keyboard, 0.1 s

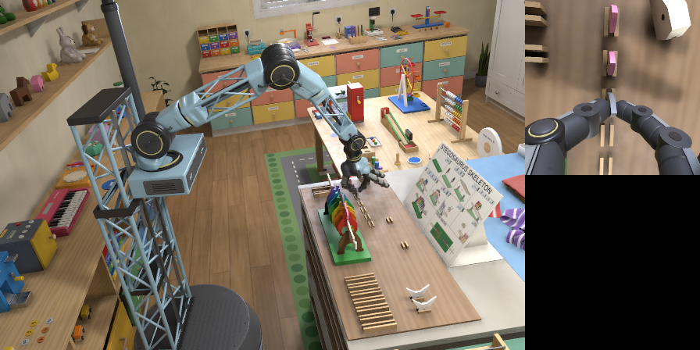R 287 1012 1612, 9 97 22, 99 -11 8, 2, tips 0 -14 176, 30 123 158, 0 11 179, -30 121 161. Camera 1071, -6 48 87, 99 12 0

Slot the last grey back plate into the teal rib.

> x2 thumb 0 9 -6 index 0 -4 3 middle 0 -14 -12 ring 0 -4 4
